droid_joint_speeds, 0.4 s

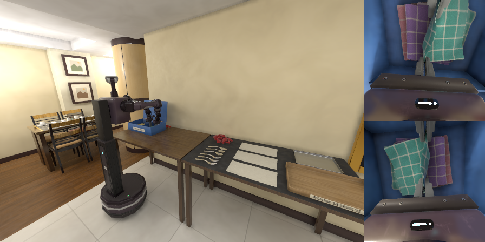R joints 91 21 -116 73 -49 20 57, 567 -46 60, -1 35 -94, 100 1 -1, 4. L joints 98 11 -127 68 -52 23 63, 578 65 63, 0 -12 -99, -100 0 0, 4. Torso joints 746. Base. Camera -768 -1414 656, 80 54 -26, 56 -83 -3

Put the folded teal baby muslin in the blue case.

[-0.02, -0.05, -0.01, -0.10, 0.01, 0.04, -0.03, 0.99, -0.04, -0.05, -0.02, -0.12, 0.01, 0.05, -0.04, 0.94, 0.000, 0.000, 0.000, 0.000]
